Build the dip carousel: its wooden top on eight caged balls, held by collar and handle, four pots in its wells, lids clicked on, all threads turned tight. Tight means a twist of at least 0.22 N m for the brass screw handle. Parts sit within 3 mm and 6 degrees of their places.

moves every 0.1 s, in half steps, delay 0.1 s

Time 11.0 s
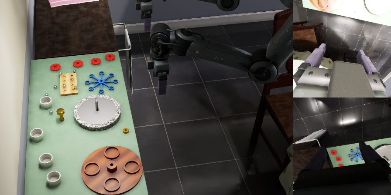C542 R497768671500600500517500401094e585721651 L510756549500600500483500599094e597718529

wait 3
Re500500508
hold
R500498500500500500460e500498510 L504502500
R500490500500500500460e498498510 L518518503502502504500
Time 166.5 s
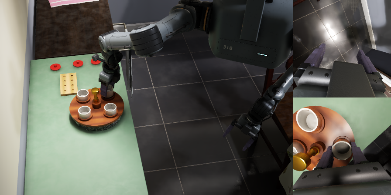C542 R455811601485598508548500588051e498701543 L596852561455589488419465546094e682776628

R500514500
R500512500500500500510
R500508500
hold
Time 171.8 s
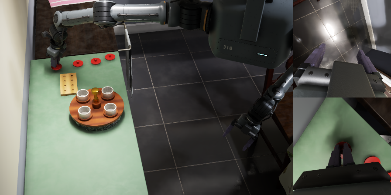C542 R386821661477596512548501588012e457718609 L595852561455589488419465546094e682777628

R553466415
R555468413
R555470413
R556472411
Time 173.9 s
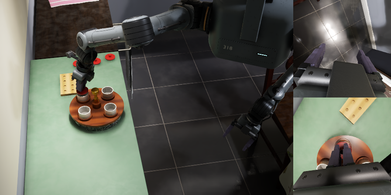C542 R426803597478597512548500588012e491696549 L596852561455589488419465546094e682777628

R500514500
R500514500
R500516500
R500518500
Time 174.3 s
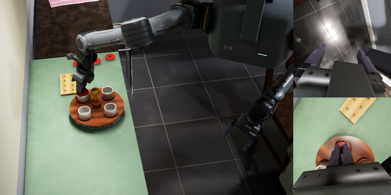C542 R426806597478597512548500588012e490698549 L596852561455589488419465546094e682777628

R502516500
R502518500
hold
R504514502
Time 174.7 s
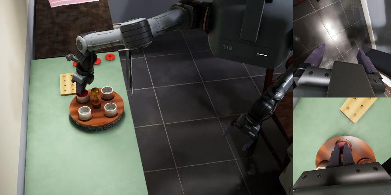C542 R425807597478597512548500588012e490699549 L595852561455588488419465546094e682777628

R504506504
R504500504
R502500502
R500500500
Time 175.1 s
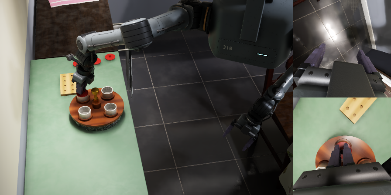C542 R426807597477597512548500588012e490699549 L595852561455589488419465546094e682777628

hold
hold
R500500500500500500522
hold
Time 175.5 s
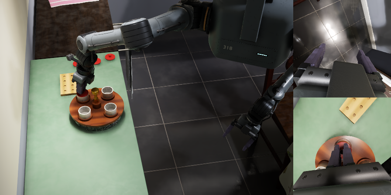C542 R426807597478597512548500588012e490699549 L596851561455589488419465546094e682777628

hold
hold
hold
hold
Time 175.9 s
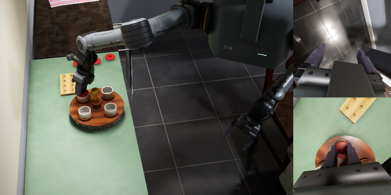C542 R426807597478597512548500588034e490699549 L596852561455589488419465546094e682777628

R500496502
R499482506
R496472516
R491480543498500498500
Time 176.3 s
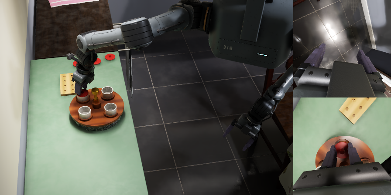C542 R426805598478597513548500588034e490698549 L596852561455589488419465546094e682777628

R486496575498500496500
R482510591497500494500
R482520595495500491500e430512575
R484524595495500491500
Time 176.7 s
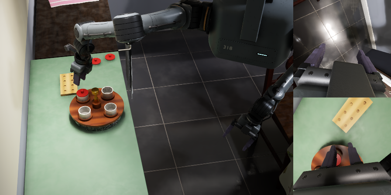C542 R423804612480597511548500588034e481698558 L596852561455589488419465546094e682777628

R484526593495500491500
R482526593495500491500
R482526593495500491500
R484524593495500491500
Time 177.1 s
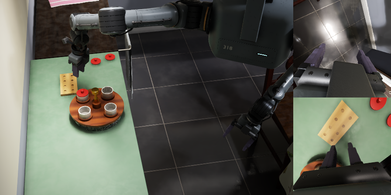C542 R418810636488599507548500588034e464704583 L596851561455589488419465546094e682777628

R484524593495500491500
R482526593495500491500
R482526593495500491500
R485524589495500493500
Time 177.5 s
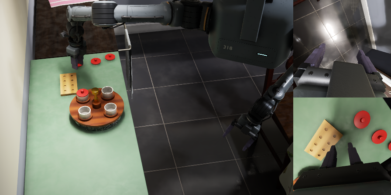C542 R414816656496600503548500588034e457711607 L596851561455589488419465546094e682777628

R485522583496500496500
R487518565498500496500
R491512545
R494506523
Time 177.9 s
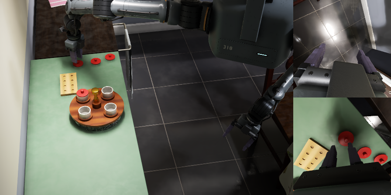C542 R411820672500600501548499588034e457716623 L596852561455589489419465546094e682777628

hold
hold
hold
R504516500
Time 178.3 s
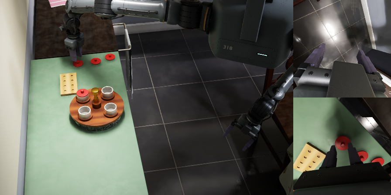C542 R411821675500600500548500588034e458717627 L596852561455589488419465546094e682777628

R504532502
R504534502
R502528502
R498516500
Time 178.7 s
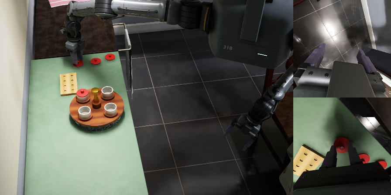C542 R411826675500600500548500588034e458719629 L596852561455589488419465546094e682777628

R500506500
hold
R500500498498500500466
hold
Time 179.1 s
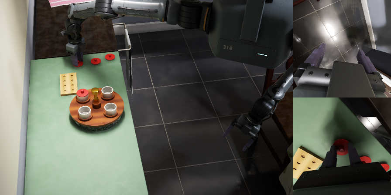C542 R411828675500600501548500588034e458719630 L596852561455589488419465546094e682777628

hold
hold
hold
hold
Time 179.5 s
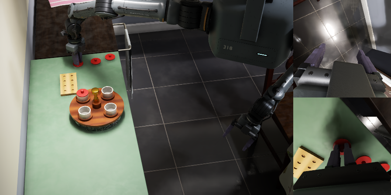C542 R411828675500600500548500588013e458719631 L596852561455589488419465546094e682777628

R500498500
R505486492
R512474479
R525468456
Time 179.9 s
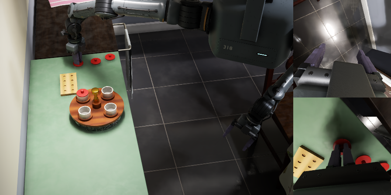C542 R412827675500600500548500588012e458719629 L596852561455589488419465546094e682777628

R537468436
R542468424
R547470420
R547470420
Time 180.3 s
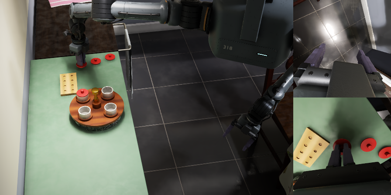C542 R419820662499600500548500588012e457712610 L596852561455589488419465546094e682777628

R547472420
R547472420
R547472418
R547472418
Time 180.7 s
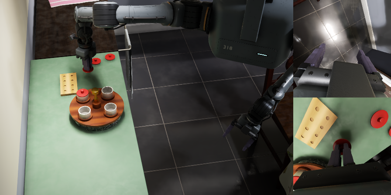C542 R430813644500600500548500588012e461705589 L596852561455589488419465546094e682777628

R547472420
R547472420
R547472420
R547472418
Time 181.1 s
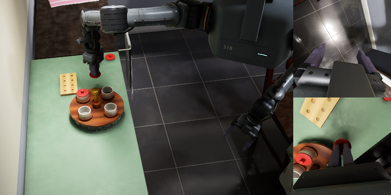C542 R441806624499600500548500588012e474697567 L596852561455589488419465546094e682777628

R547472418
R544478422
R540488430
R527510453
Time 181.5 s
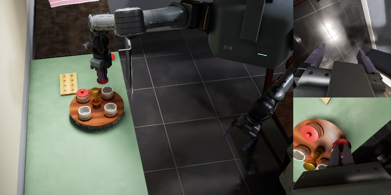C542 R451801608500600500548500588012e485692556 L596852561455589488419465546094e682777628

R514526477
R505520494
hold
hold
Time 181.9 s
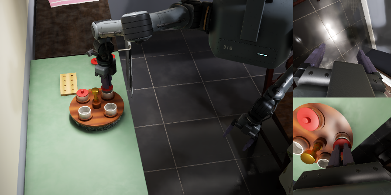C542 R455804601500600500548500588012e490693551 L596852561455589488419465546094e682777628

hold
R500506498
R500512498
R500516500
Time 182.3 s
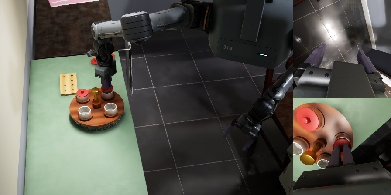C542 R455805601500600500548500588012e489694551 L596852561455589488419465546094e682777628

R500516500
R500516500
R500516500
R502516500
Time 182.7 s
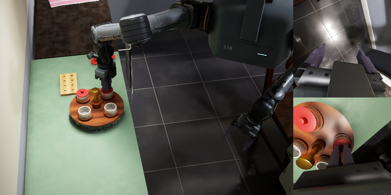C542 R454808601500600500548500588012e488696551 L595851561455588488419465546094e682776628

R504518498
hold
R504514496
R504506496
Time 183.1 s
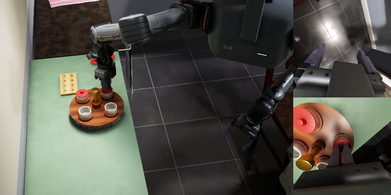C542 R454808601500600500548500588012e488696551 L595852561455588488419465546094e682776628

R504500498
hold
hold
R500500498
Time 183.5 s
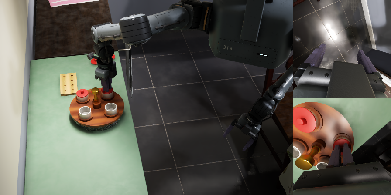C542 R455808601500600500548500588012e488696551 L595852561455589488419465546094e682777628

hold
hold
R500500500
R500500500500500500522
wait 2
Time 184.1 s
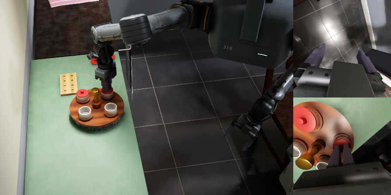C542 R455808601500600500548500588012e489696551 L596852561455589488419465546094e682777628

hold
hold
hold
R500496500
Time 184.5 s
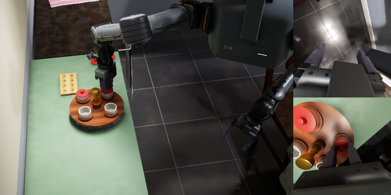C542 R455808601500600500548500588034e489696551 L596852561455589488419465546094e682777628

R500480502
R497466512
R487470543
R480484574
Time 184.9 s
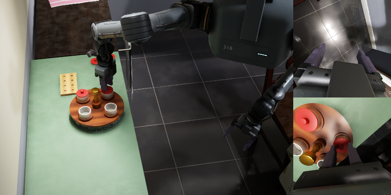C542 R454804602500600500548500588034e489693551 L596851561455589488419465546094e682777628

R476502592
R474518596
R474526596
R474528596
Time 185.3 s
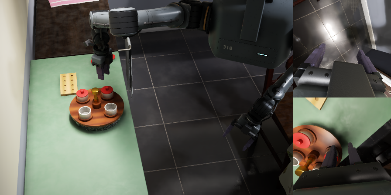C542 R449804621500600500548500588034e476696564 L595852561455589488419465546094e682777628

R476528596
R476528596
R474528596
R474526596
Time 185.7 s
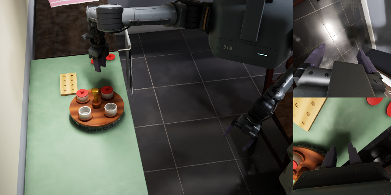C542 R443810642500600500548500588034e464703582 L596851561455589488419465546094e682777628

R474526594
R476528594
R476528592
R477524588
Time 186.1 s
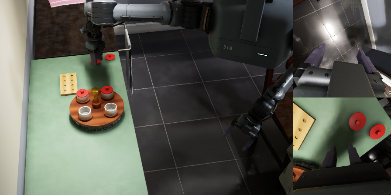C542 R437817666501600500548500588034e457711608 L596851561455589488419465546094e682777628

R481520568
R487514547
R494506523
hold
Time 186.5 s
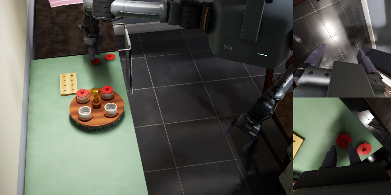C542 R433821680501600500548500588034e457715620 L596852561455589488419465546094e682777628

hold
hold
R502516500
R504532500
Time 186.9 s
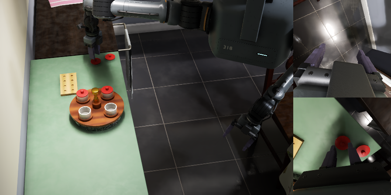C542 R433821680500600500548500588034e457715620 L596852561455589488419465546094e682777628

R504534500
R500530500
R500518500
hold
